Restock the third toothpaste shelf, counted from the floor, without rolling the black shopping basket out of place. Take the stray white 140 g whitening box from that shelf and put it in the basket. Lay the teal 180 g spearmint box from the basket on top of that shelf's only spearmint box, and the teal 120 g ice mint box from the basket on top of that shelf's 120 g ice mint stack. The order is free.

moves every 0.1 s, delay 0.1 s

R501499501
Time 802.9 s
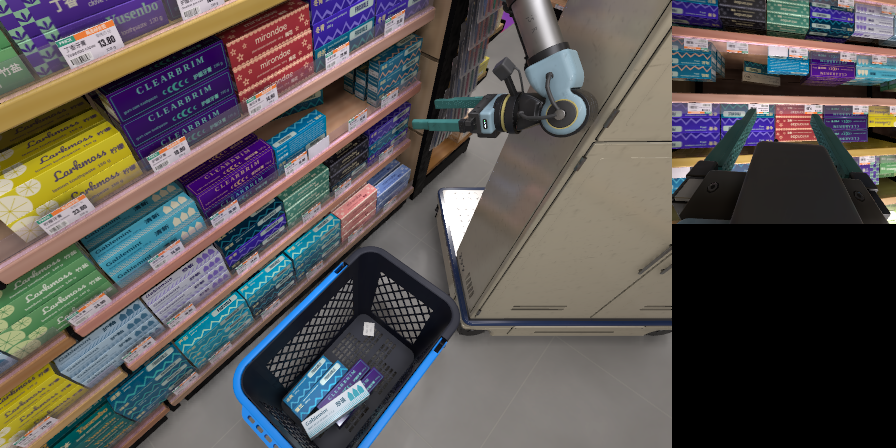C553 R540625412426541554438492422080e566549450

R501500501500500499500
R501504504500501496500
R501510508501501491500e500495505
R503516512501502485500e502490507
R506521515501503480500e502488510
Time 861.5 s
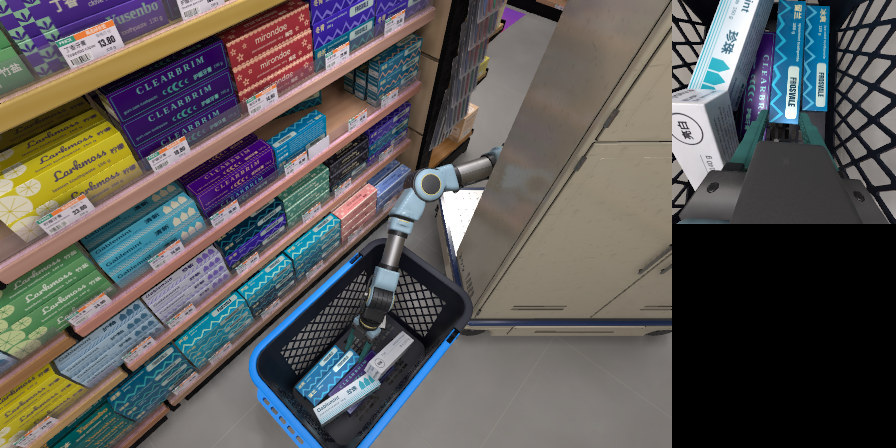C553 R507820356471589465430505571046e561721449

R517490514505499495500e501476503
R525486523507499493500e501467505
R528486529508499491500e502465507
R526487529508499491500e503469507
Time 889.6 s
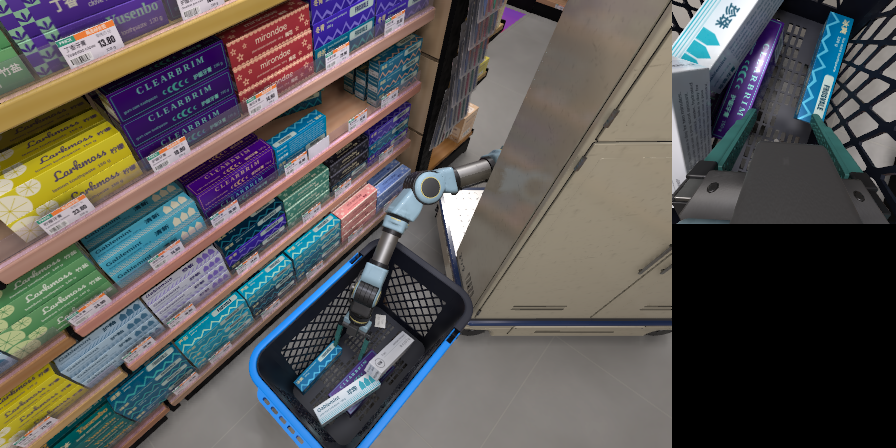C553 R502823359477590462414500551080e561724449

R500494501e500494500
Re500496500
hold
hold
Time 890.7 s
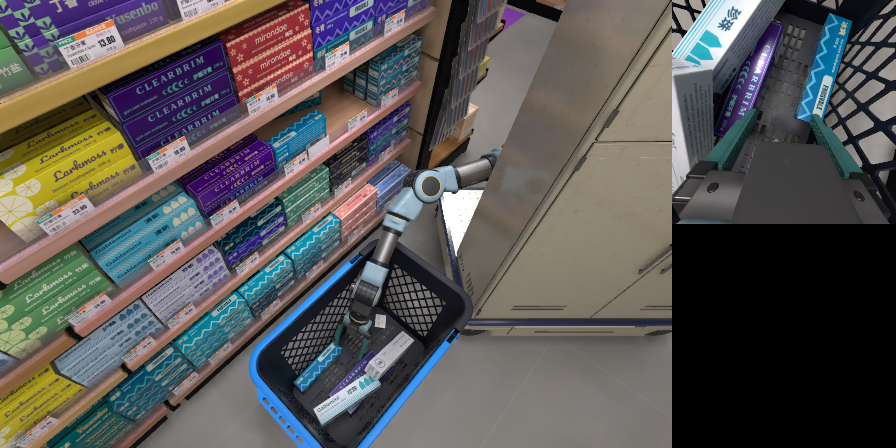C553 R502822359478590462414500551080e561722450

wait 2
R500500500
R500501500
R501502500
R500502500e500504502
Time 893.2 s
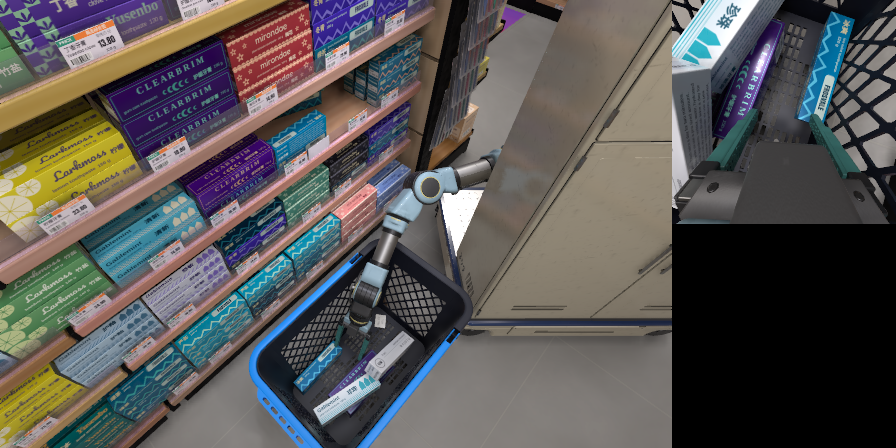C553 R502823359478590462414500551077e561724450

hold
R501495501e500494500
R501488501e500487500
R499483500e500485500
R500489500e500490499
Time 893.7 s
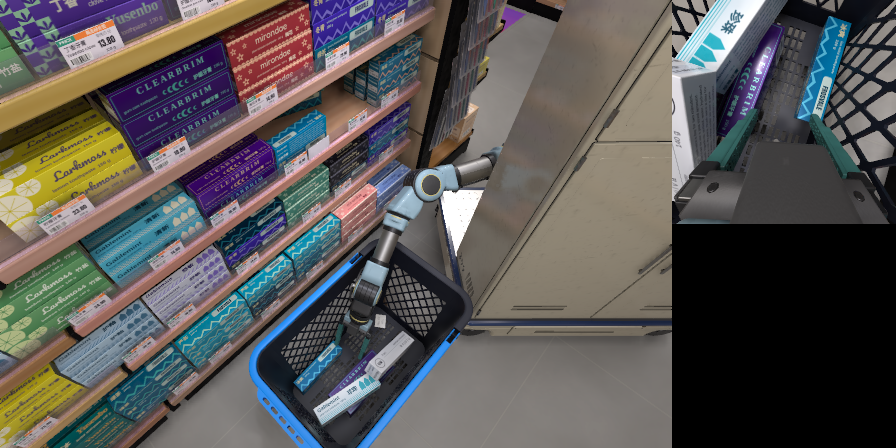C553 R503819359478590462414500551077e561721450

hold
hold
hold
hold
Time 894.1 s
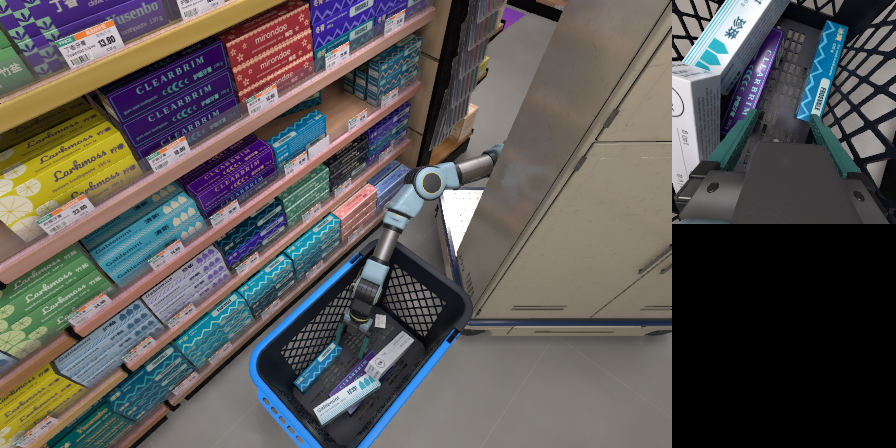C553 R503818359478590462414500551077e561719449

hold
R503483502499501501500e497489509
R506465504499503501500e497475519
R509452504498504502500e497467523
R514450500498504502497e501462518
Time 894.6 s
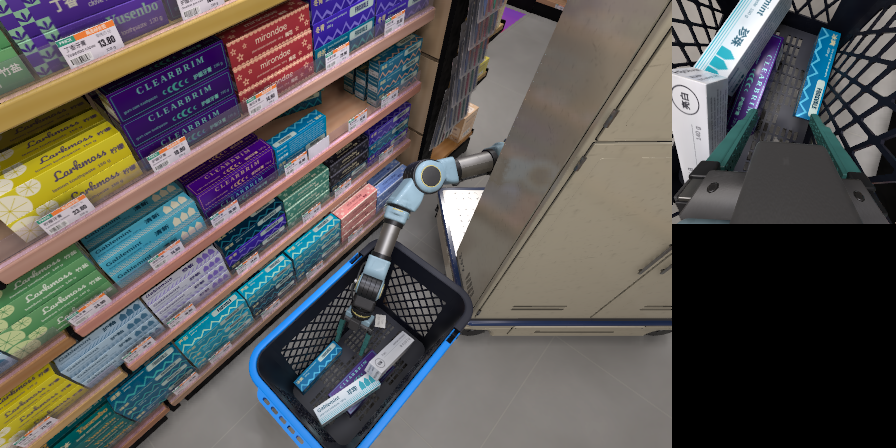C553 R504811360476589462415500553077e560713453

R524460488497506503500e504467506
R533477475497508504496e505482494
R536493469496509504500e502502488
R533500468496508503500e500515487
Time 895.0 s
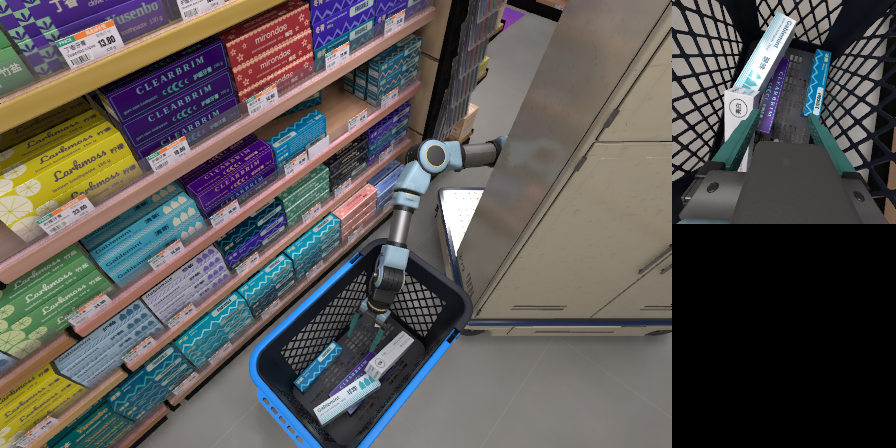C553 R513795356468586461420498560070e561701457

R525504474497506502500e499521489
R518502481498505502500e499520492
R509501491
R503500497499501501497
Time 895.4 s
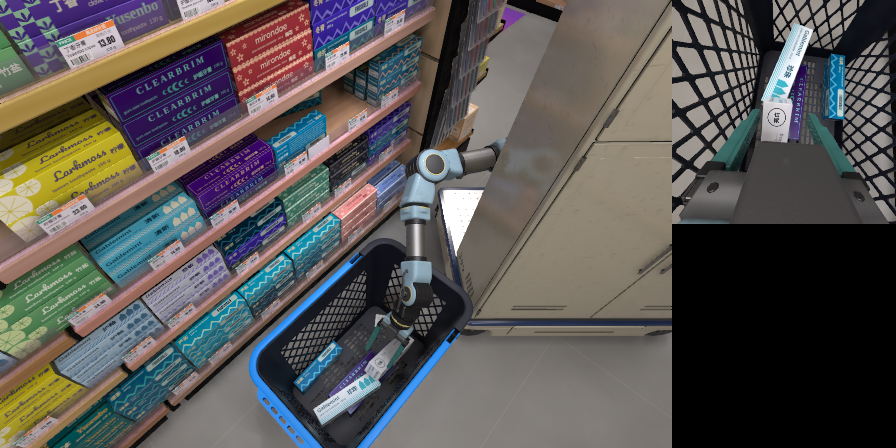C553 R525796345461583460426498568070e561708452

R500499500499500500497
R500499500500500500500
hold
hold
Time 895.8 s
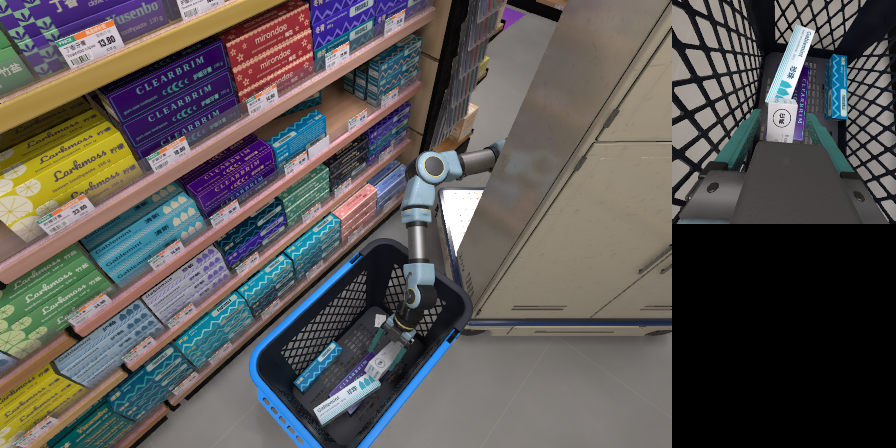C553 R526796344461583460427498568067e561708452

R500499501
hold
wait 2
R498504498
R495513494e500516495
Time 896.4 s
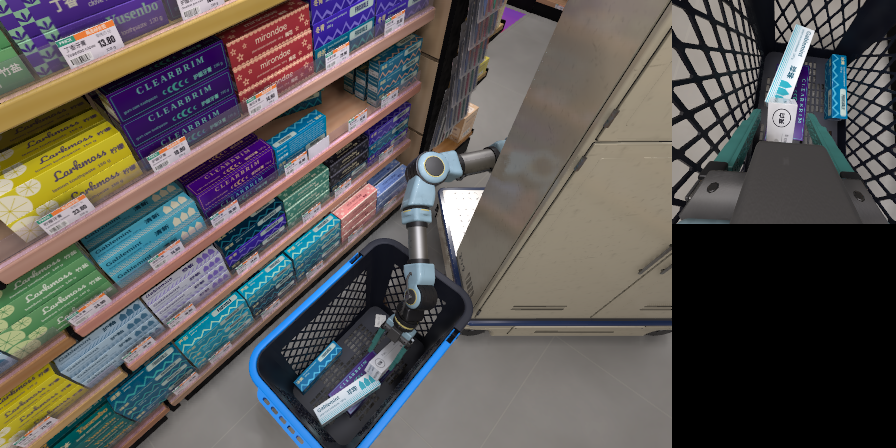C553 R526796344460583460427498568067e561708452

R492523491e500528493
R492525492e500530492
R495516495e499519495
R498506499
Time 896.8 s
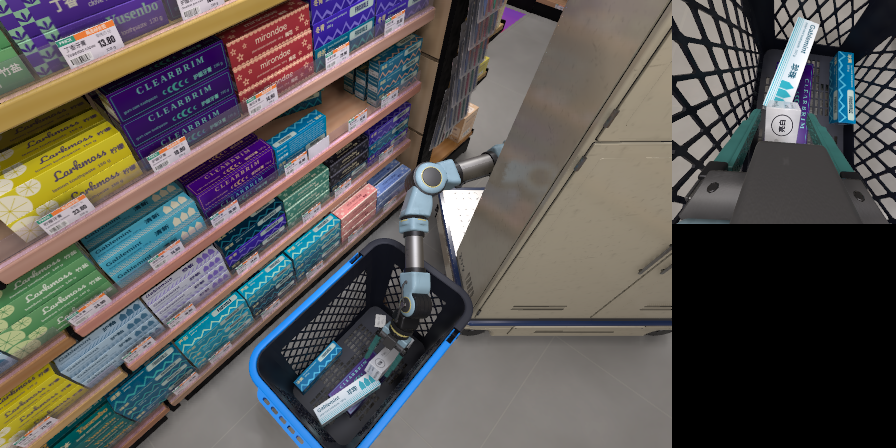C553 R523805341461583460427498568067e561718449

R500501500
hold
hold
R500499500500500500497
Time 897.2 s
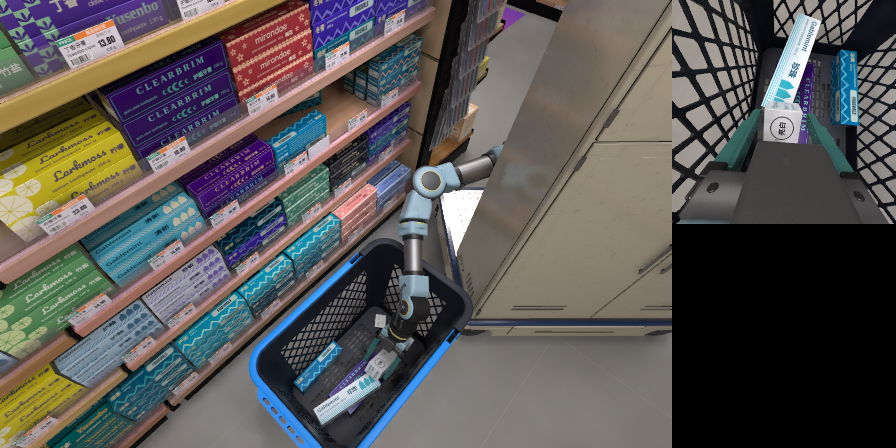C553 R522806341461583460427498568067e561720448

R500499500500500500496
hold
R500499501500500500497
hold
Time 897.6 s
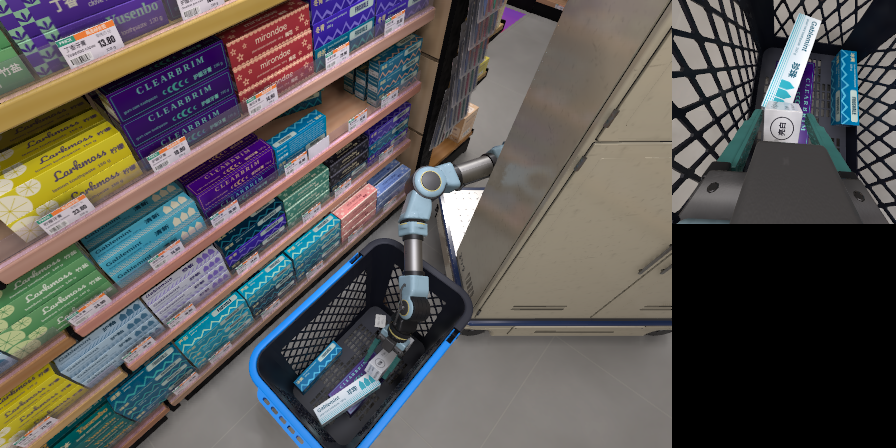C553 R522807341461583460427498568060e561720448

R500499500500500500497
hold
R500499500500500500497
hold
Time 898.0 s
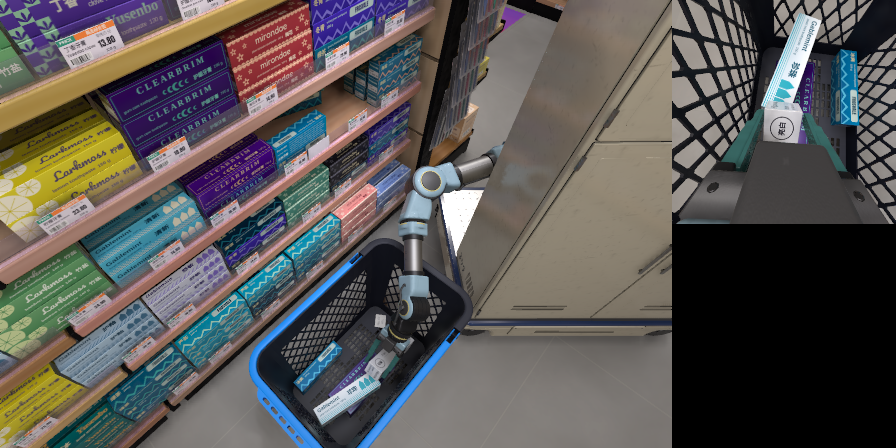C553 R522807341461583460427498568054e561720448

R500499500500500500497
hold
R500499500500500500497
hold
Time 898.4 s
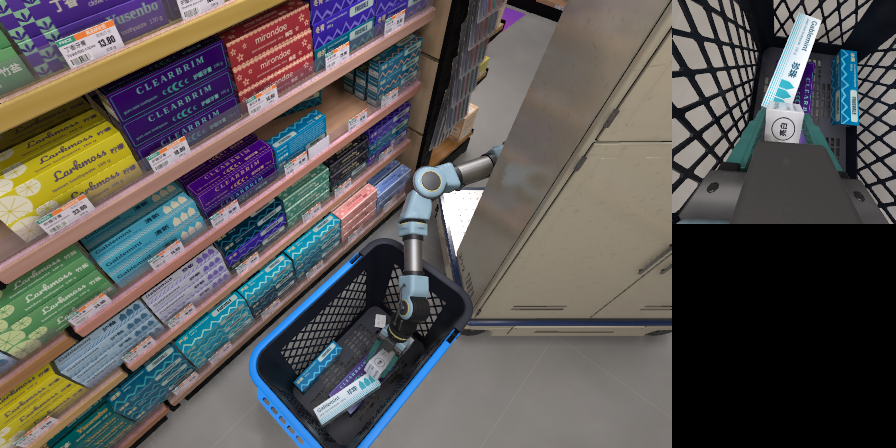C553 R522807341461583460427498568050e561720448

hold
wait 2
R504493504501500498500e498501506
R507487507502500496500e497501512
R508485508503499495500e497499510
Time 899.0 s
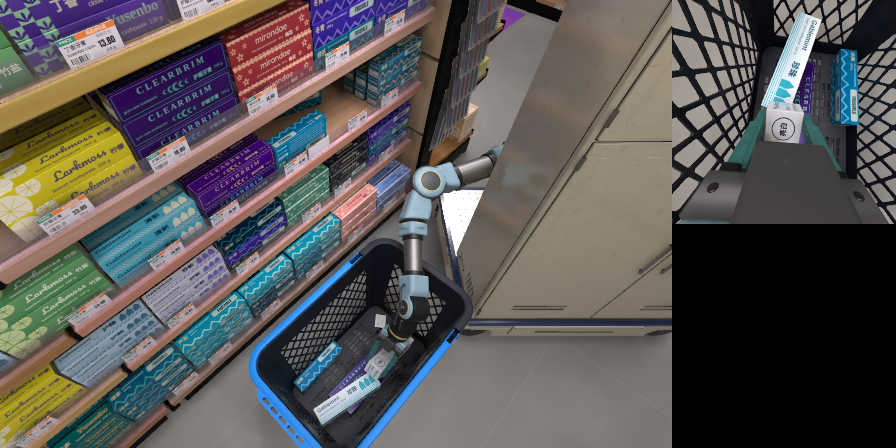C553 R523806342462584461427498568049e561720449

R509487508504499495500
R508487509504500495500
R509489509504500495500
R509488509504500495500
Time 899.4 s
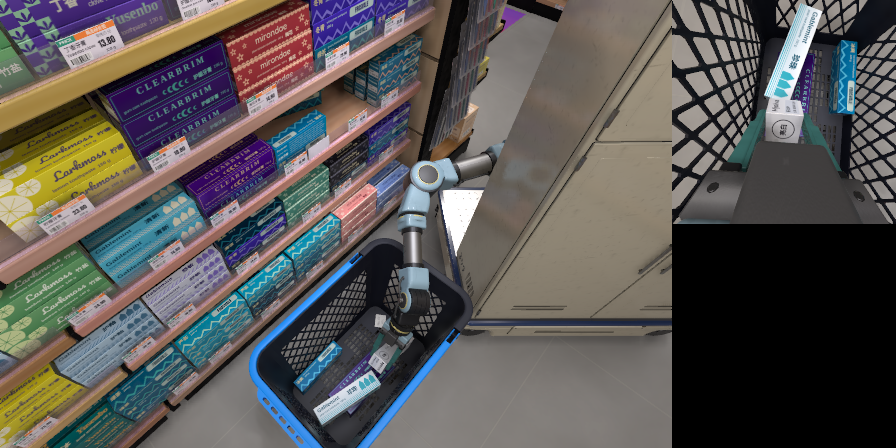C553 R526801345468588465427500568049e560718452

R509490508504500496500
R508491509505500496500
R508490509505500495500
R508491508504500495500
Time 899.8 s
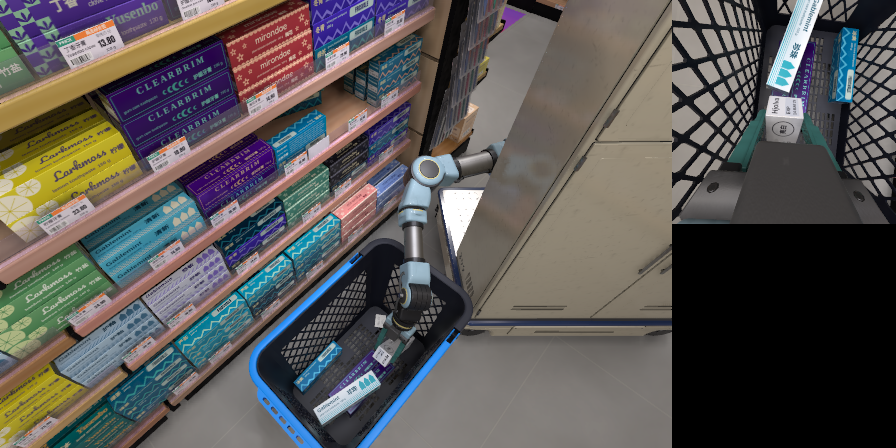C553 R530797349474592471427500568049e560714453

R509492509504500496500
R509492509505500496500
R509492509505500496500
R509493509504500495500
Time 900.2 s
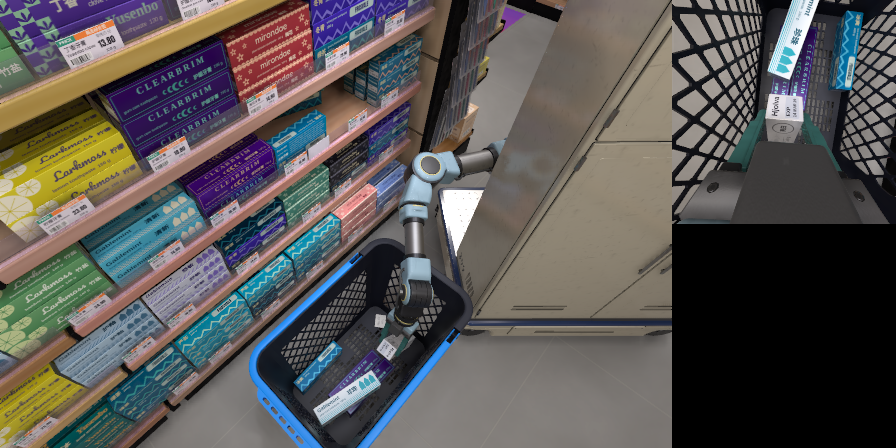C553 R533794353480595478427500568049e560711453

R508493509504500495500e500499503
R507493509505500496500
R507493509505500496500
R507492508504500495500
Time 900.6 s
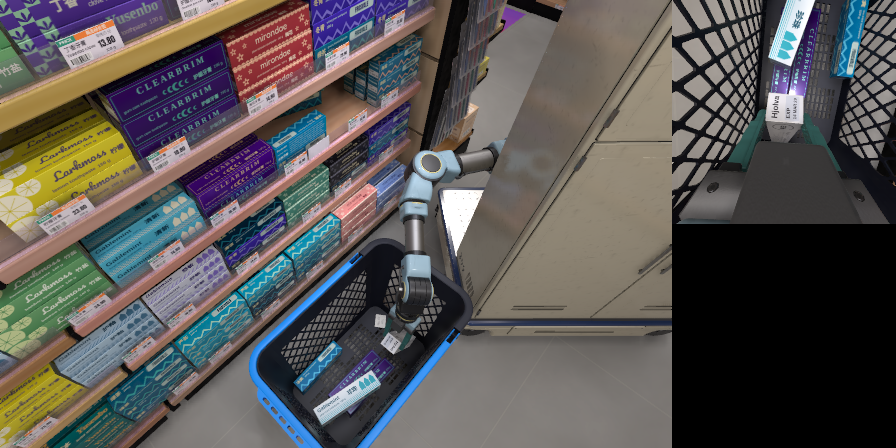C553 R537791357486598485427500568049e560710453

R506492508504500495500
R505491507505500496500
R504491507505500496500
R504491507504500496500
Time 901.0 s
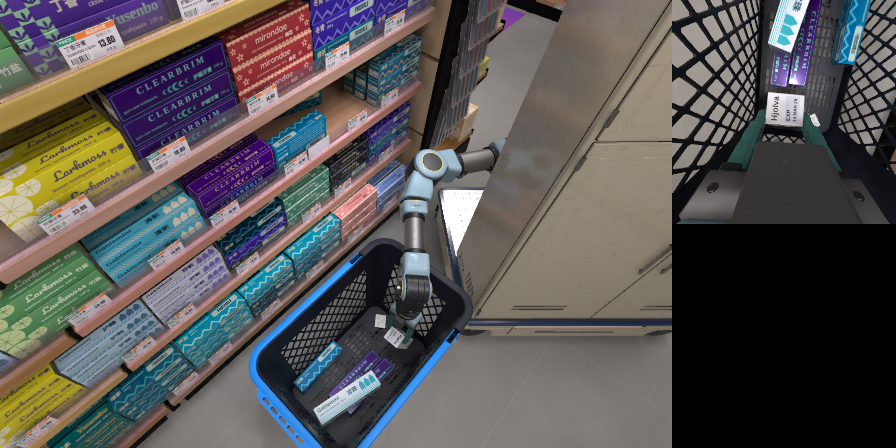C553 R539788360492599491427500568049e561708453

R504491507504500496500
R504491506505500495500
R504492507505500495500
R505491507504500496500
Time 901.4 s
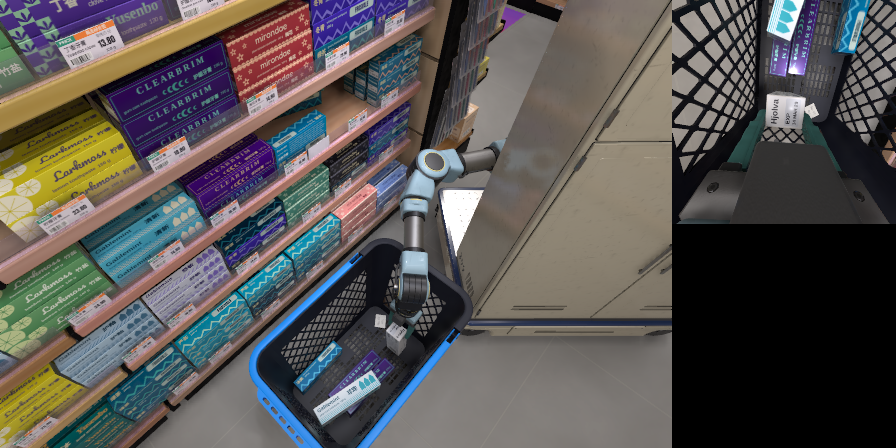C553 R541785363498600498427500568049e561707451

R504491506504500496500
R502494504
hold
hold
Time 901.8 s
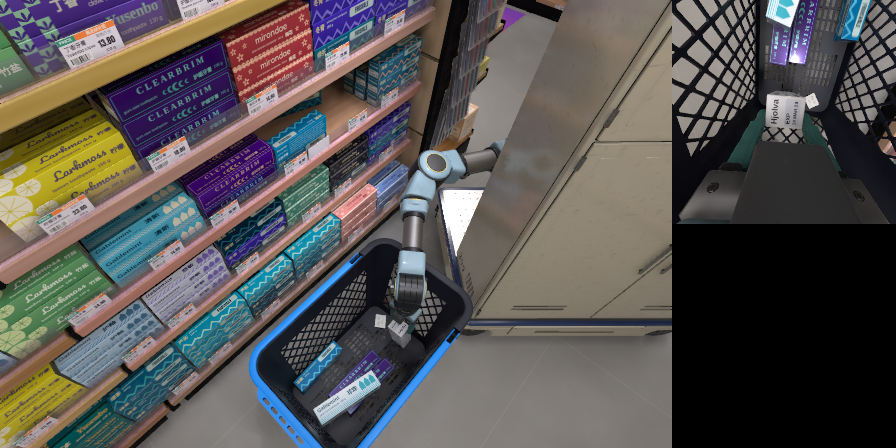C553 R542782366504600503427501568049e562706449

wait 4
R499499500
Re499505501
hold
hold
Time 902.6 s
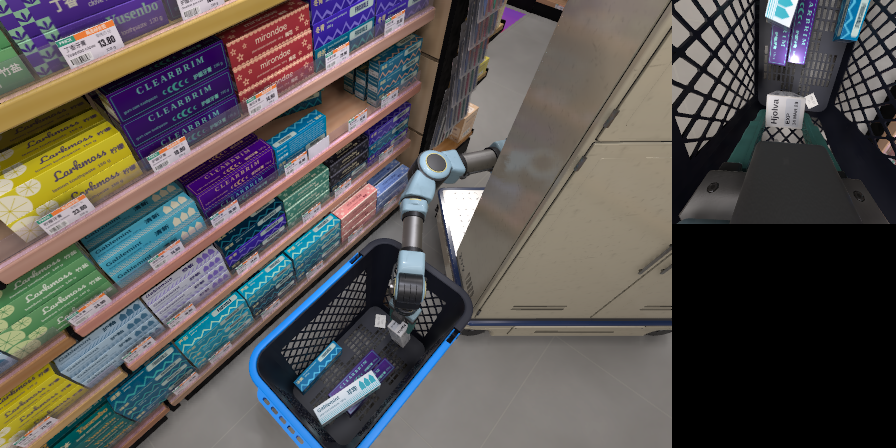C553 R542782366504600503427500568049e562707450

R502497505501500499500
R503496510503500497500
R502495511504500497500
R502495511504500497500
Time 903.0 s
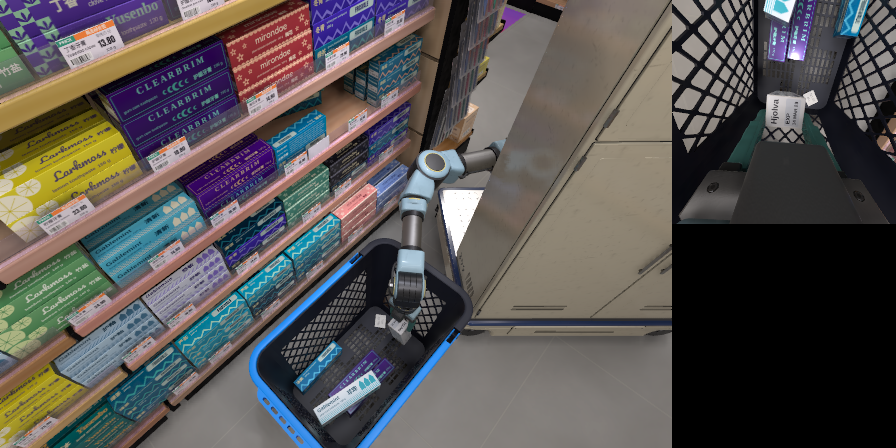C553 R542782368506600505427500568049e562707450

R502494511503500497500
R502494512503500496500
R502495511503500497500
R503495511504500497500
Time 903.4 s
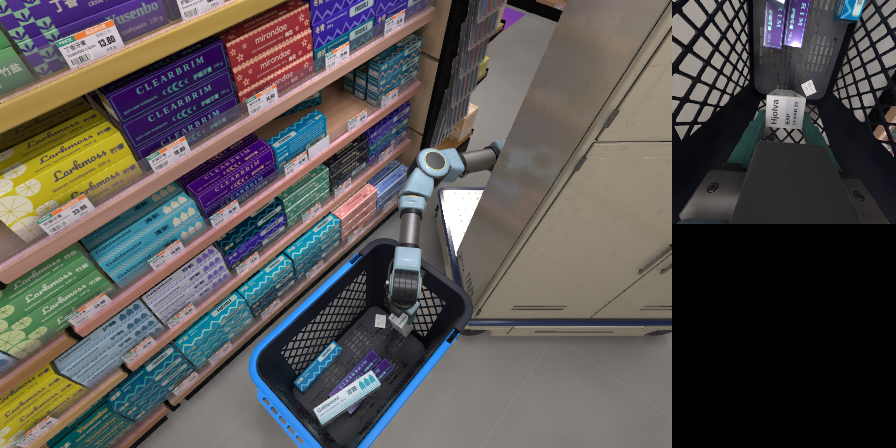C553 R543780373510599511427500568049e561706451

R503494511504500497500
R502494511503500496500
R502495512503500496500
R502495512504500497500
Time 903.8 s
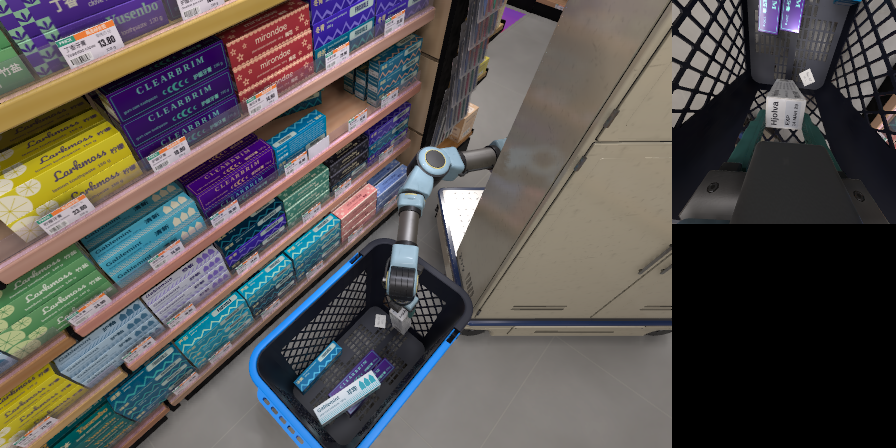C553 R544779377515598516427500568049e561705452

R503494511504500497500e499503502
R503495510503500497500e499502503
R502497507502500498500e499502501
Re500500499
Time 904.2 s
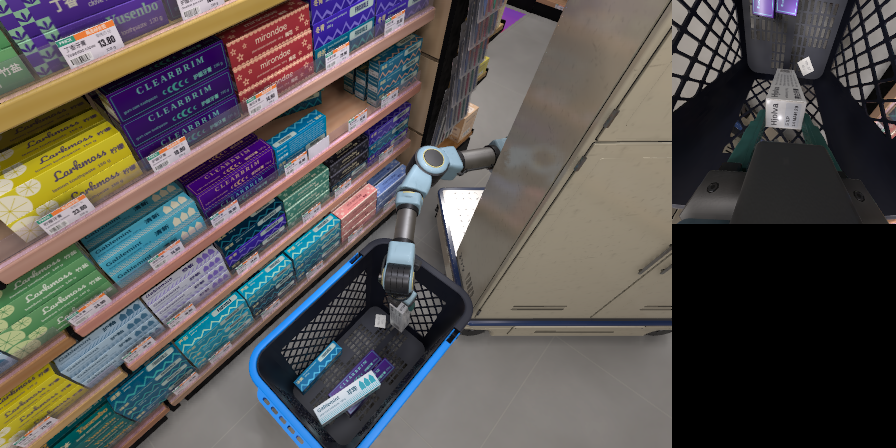C553 R545777382519596520427500568049e561705453

hold
hold
R500498500500500500496
hold
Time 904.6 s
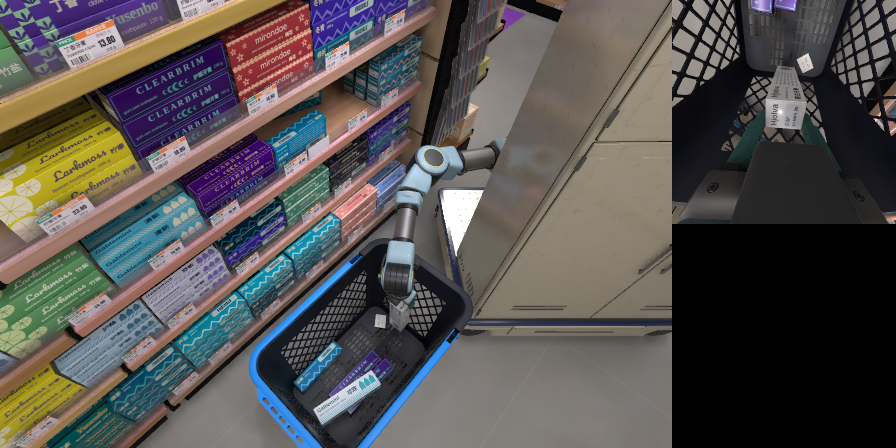C553 R545777383520596521427500568049e561705453

hold
R500499500
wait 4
R490497499497500502500
R480495497495500505500
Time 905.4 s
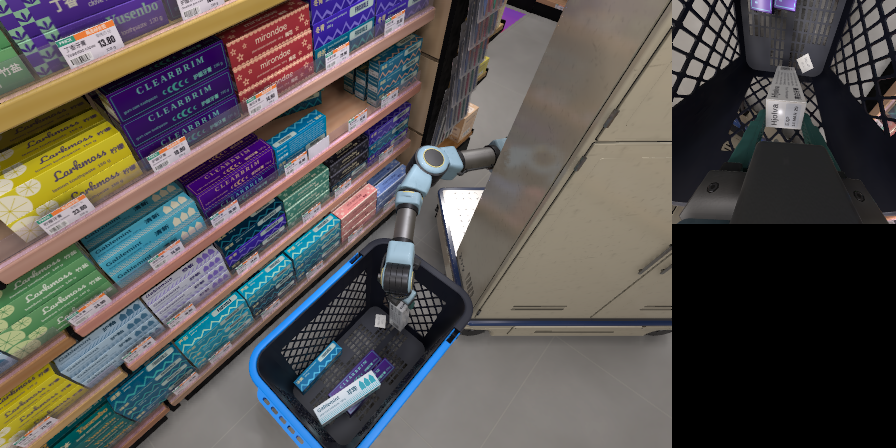C553 R545777383520596521427500568048e561705453

R476494497494501507500
R476494497493501507500
R475494497493501506500
R476494496494501506500e499500507
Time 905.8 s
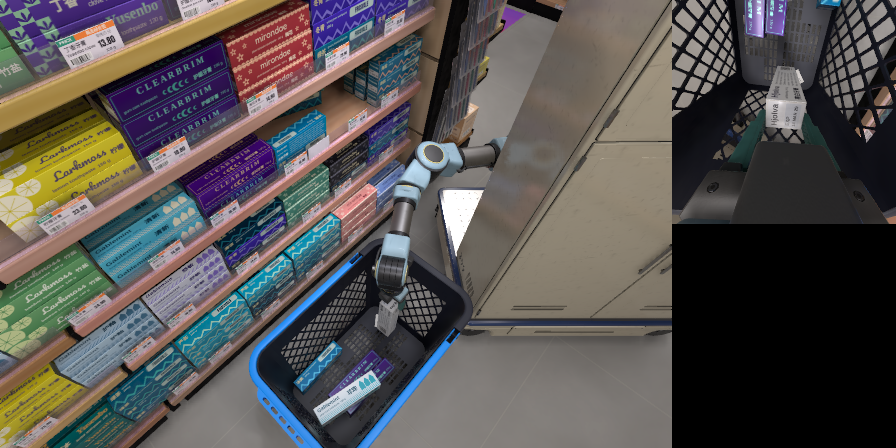C553 R535775381512599513427500569048e560703456

R476495497494501507500e498501508
R477496496493500507500
R478497495493500507500
R479498493494500507500
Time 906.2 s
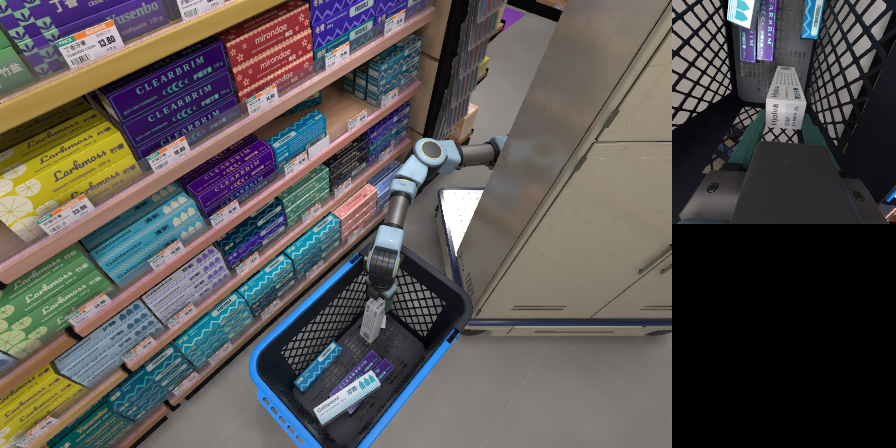C553 R525774379503600502428500569048e560703459

R480500493494500507500
R481501492493500507500
R482502492493501507500e498506507
R482502491494500506500
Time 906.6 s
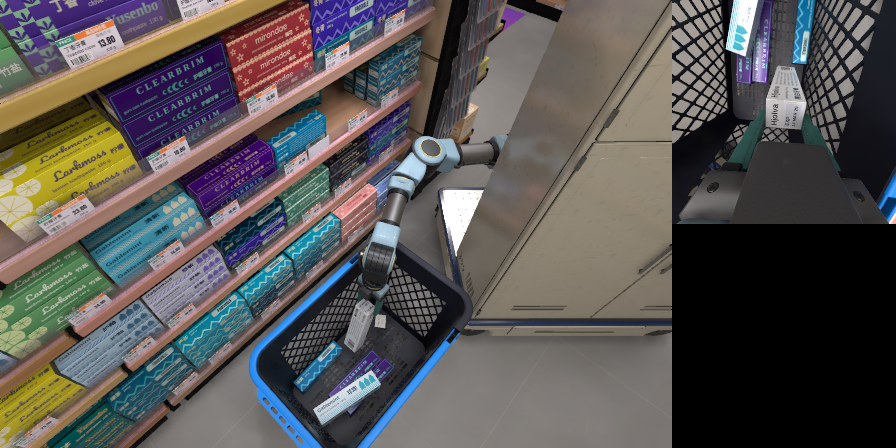C553 R516774376493599493428500569048e559703461

R483503491494500506500
R484502491493500507500
R486503492493500507500
R487504492494500506500
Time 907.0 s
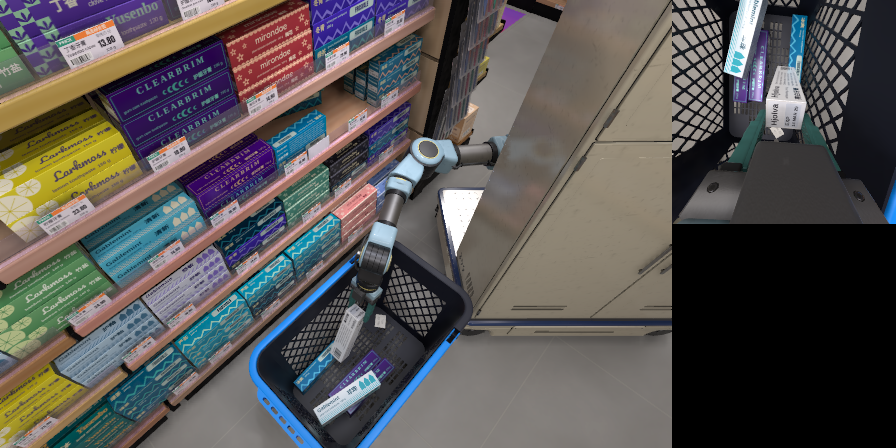C553 R509776372484597483428500570048e558706462

R488505492494500506500
R490505493494500506500
R491506493495500506500
R492506493495500506500
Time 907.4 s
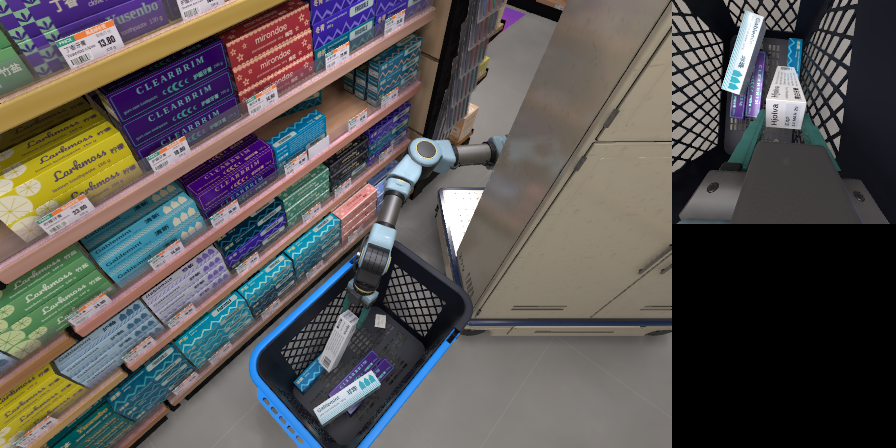C553 R504778368476594474428500570048e558708465

R493506492494500506500e498508506
R493505494494500505500e498508507
R494505494495500505500e499507506
R494505494495500505500
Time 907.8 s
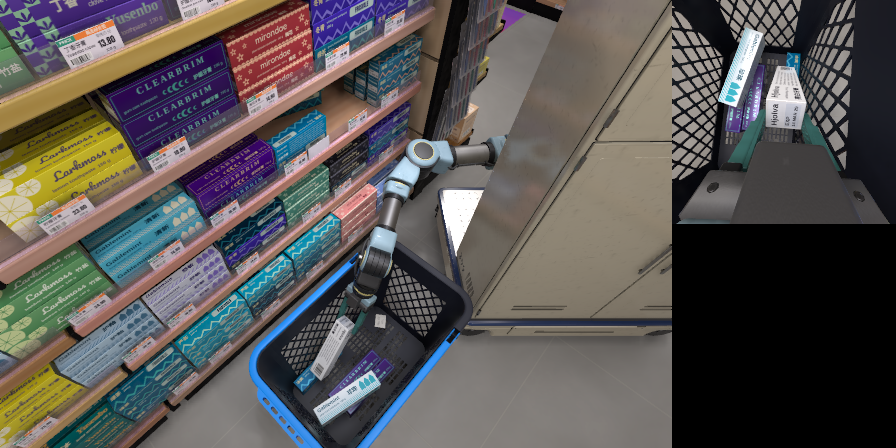C553 R501782365469589467428500569048e557711466

R494506494495500505500
R494506495496500505500
R495506495496500505500
R496505495495500504500
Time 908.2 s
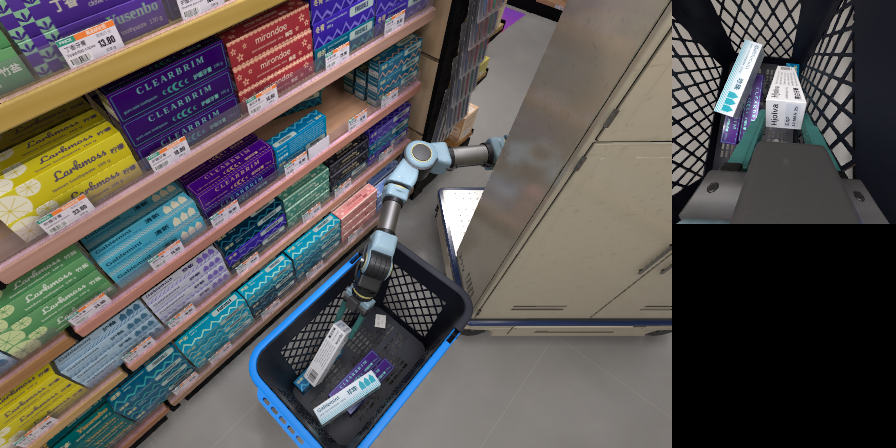C553 R498785362463584461428500569048e557713467

R495505495495500504500
R495505495495500505500
R495505495496500505500
R495505496496500504500
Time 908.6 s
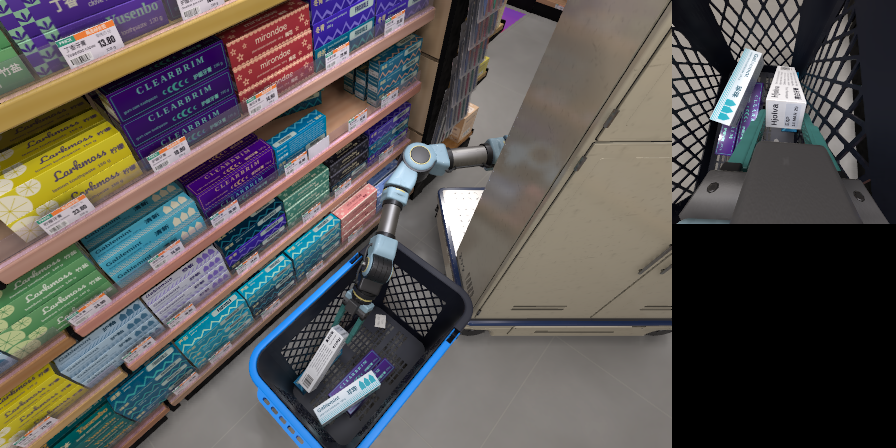C553 R496788360458579456428500569048e556716468

R498502497497500503500
hold
R500498500
hold
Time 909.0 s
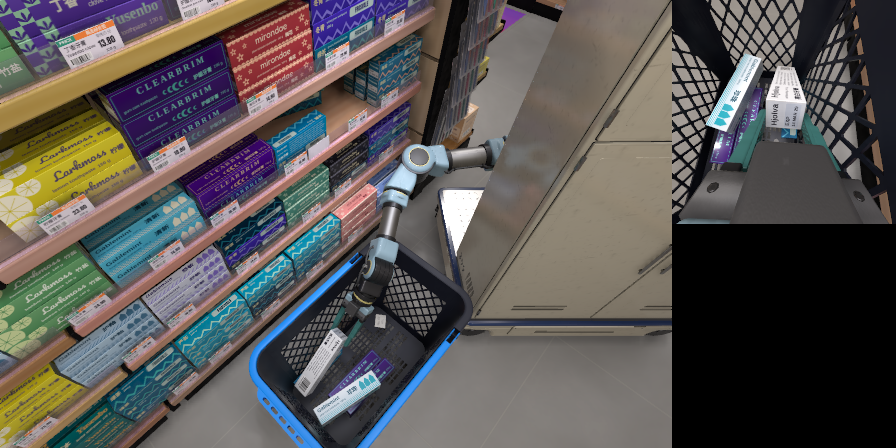C553 R495789359455576453428500569048e556718469

hold
R498499498499500501500
R497500497
R496501496498501502500
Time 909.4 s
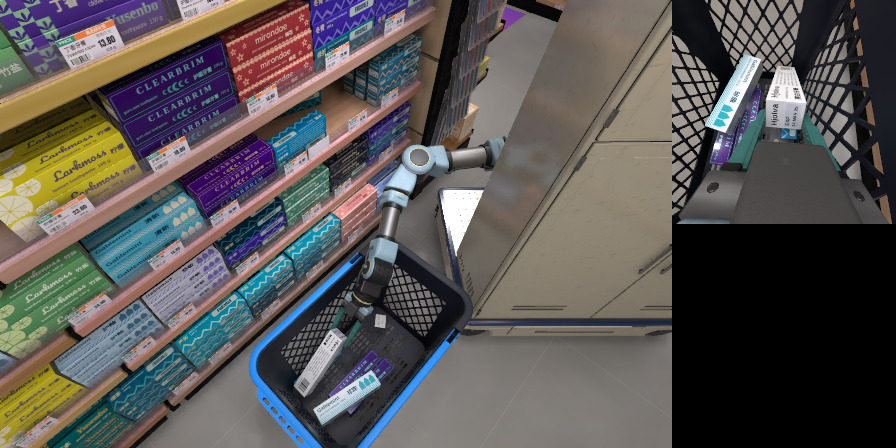C553 R494790358454575453428500569048e556718468

R496500496
R496501496498500502500
R496500497
R496501497498500502500
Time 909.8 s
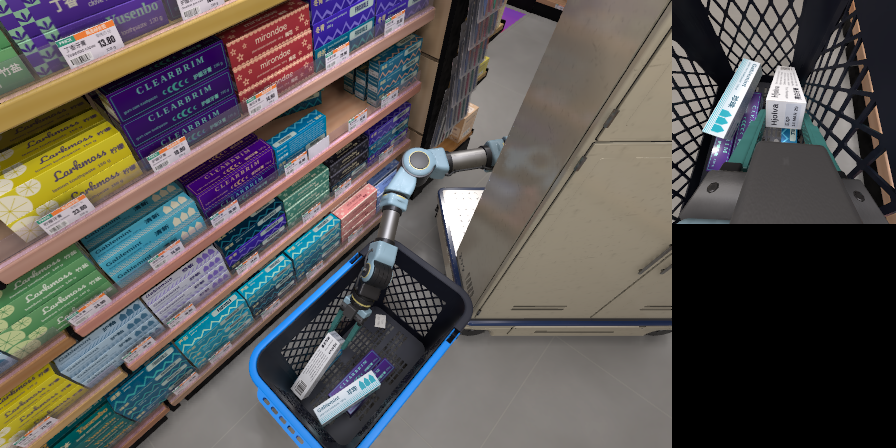C553 R493791356453573451428500570048e556720467

R496500496
R496501496499500502500
R496500496498500502500
R496501496
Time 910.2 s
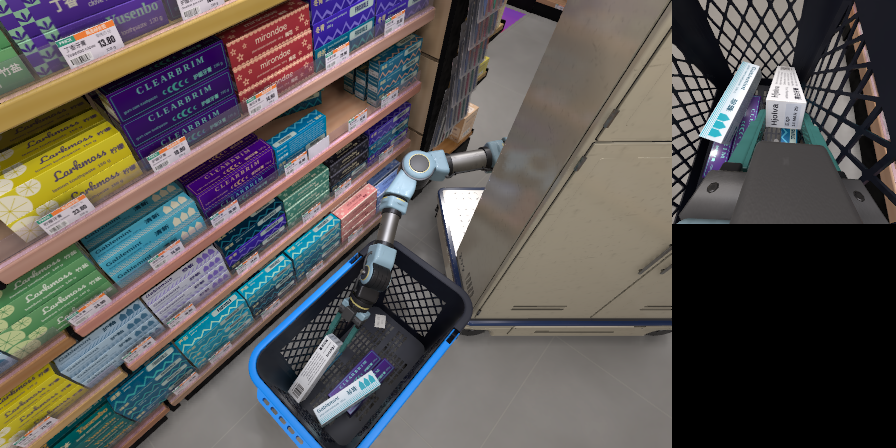C553 R491792355451572450428500570048e557721465

R497500497
R499499499499501501500
hold
R499498500
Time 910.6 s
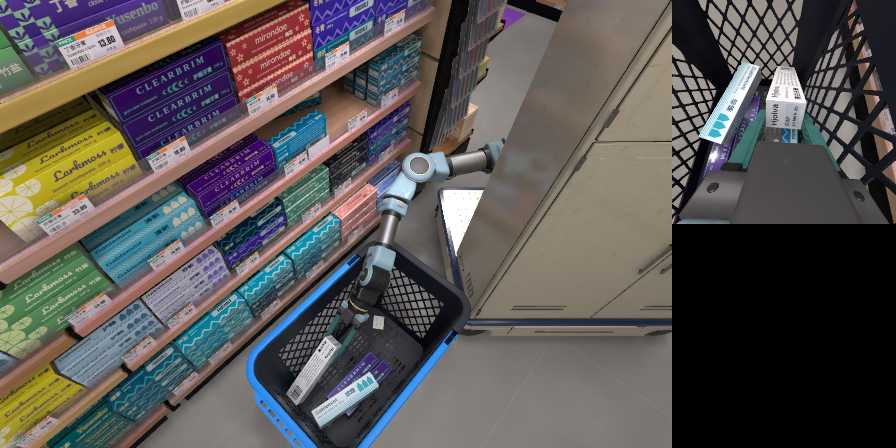C553 R490792354450571449429500570048e557722465

hold
R500498500500500501500
R500498500e500504502
R500499500
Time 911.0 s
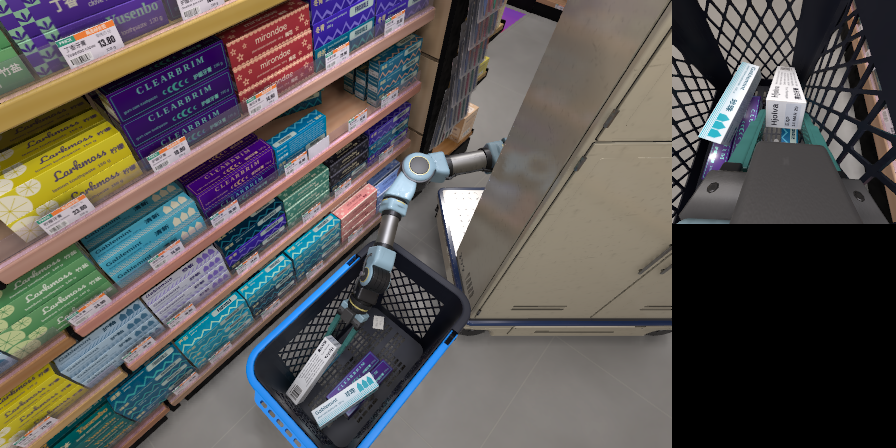C553 R490792354450571450429500570048e557722464

R500502501
R500503501499499501500
R500504501500499501500
R500502501
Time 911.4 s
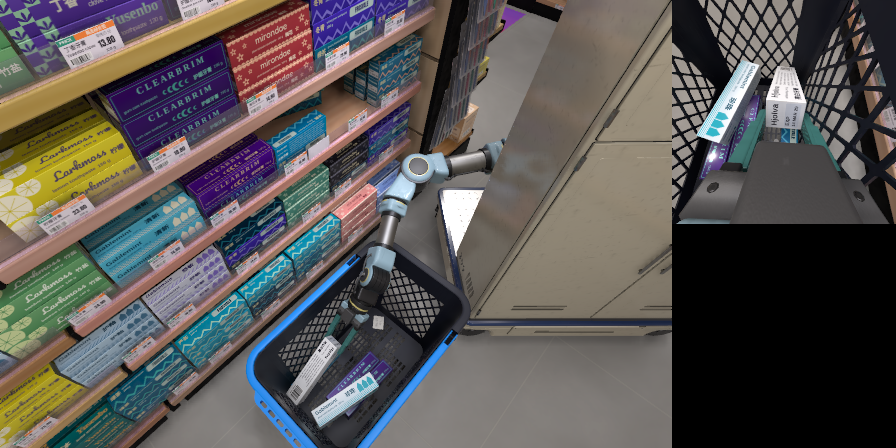C553 R490794354450570449428500570048e557724465

R500499500501500499500
R500496500
R500495500502500498500
R500496499
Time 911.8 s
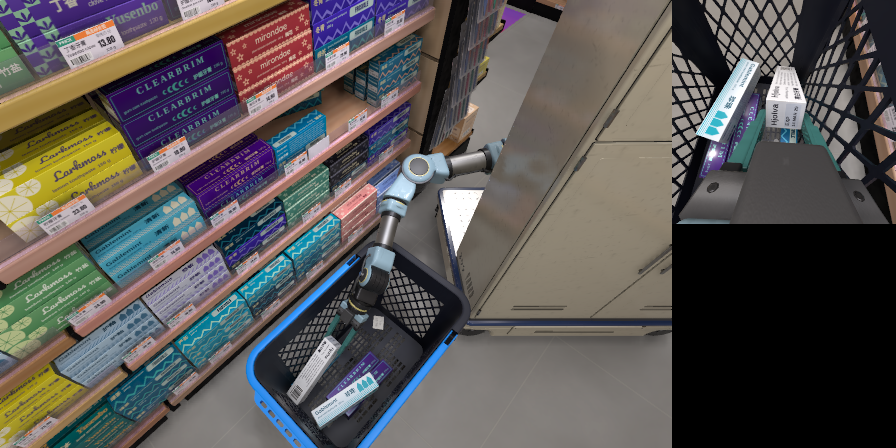C553 R490794354451572450428500570048e557724464

R500496499501500499500
R499496500501500499500
R499495500502500498500
R500496500
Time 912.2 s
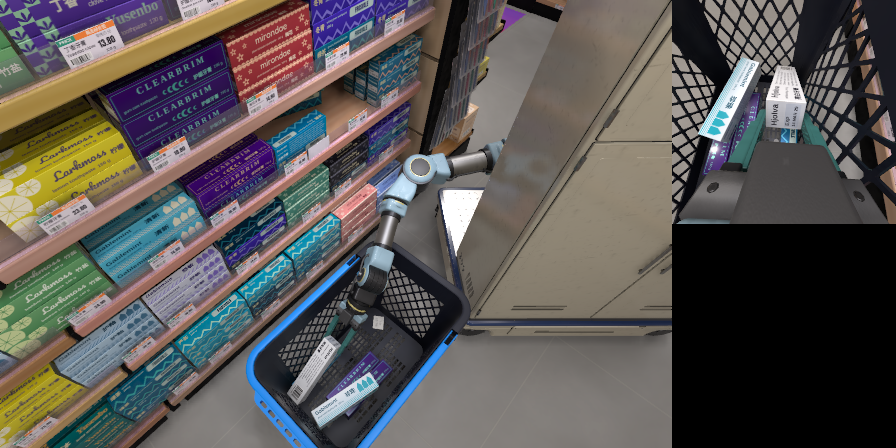C553 R490792354453574452428500569048e557722463

R500496500501500499500
R499496500502500498500
R499495499502500498500
R500496499502500499500
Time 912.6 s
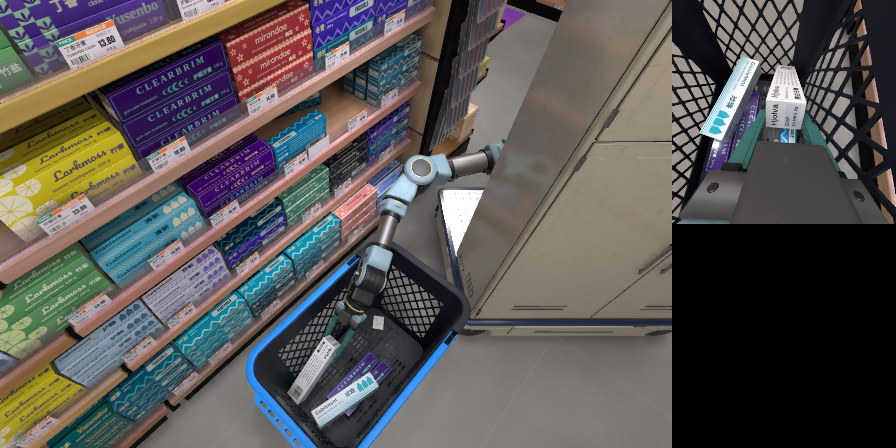C553 R489791353455577454428500569048e557722461

R500496500501500498500
R500496500501500498500
R500496500502500499500
R500497499501500499500
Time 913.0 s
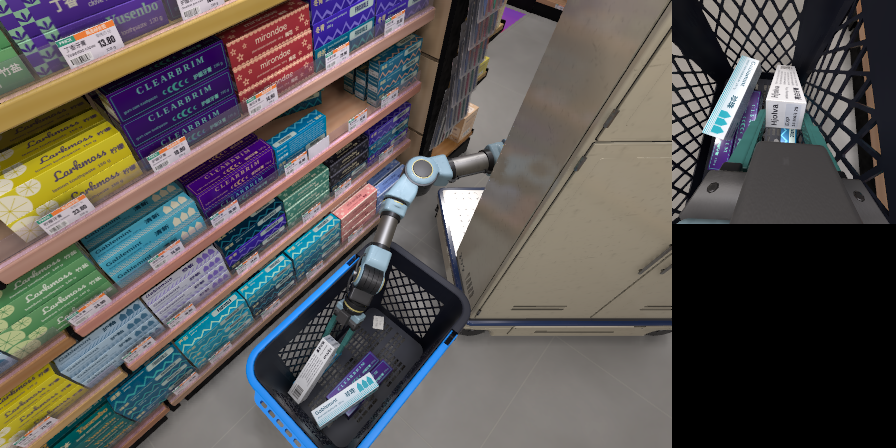C553 R489790353457579456428500569048e558721459

R500498500
hold
hold
hold
R499500499
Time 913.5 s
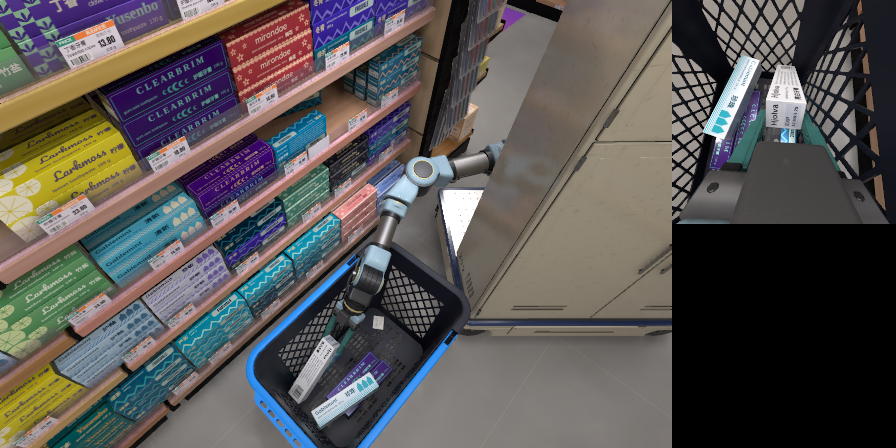C553 R489790353458579456428500569048e558721458

R498501498501501499500
R500499499502501498500
R502496502503500497500
R503495504503500497500
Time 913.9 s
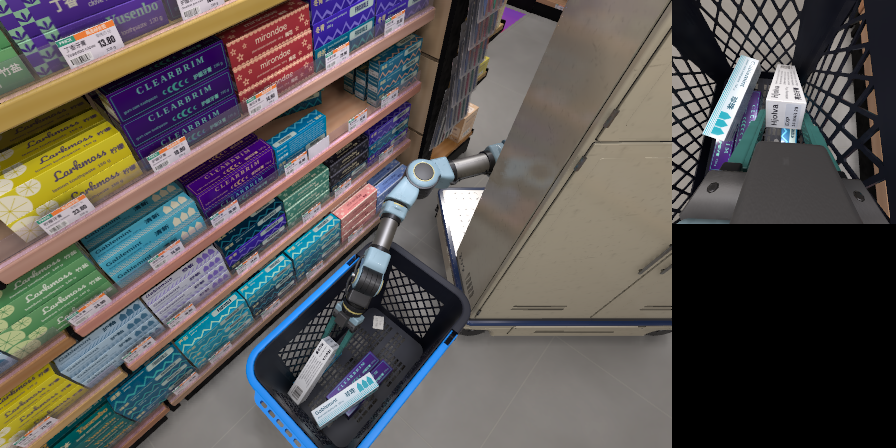C553 R489790352458580457428500570048e559721456

R503494503503500497500
R504494503502500497500
R503494503502500497500
R503494503503500498500
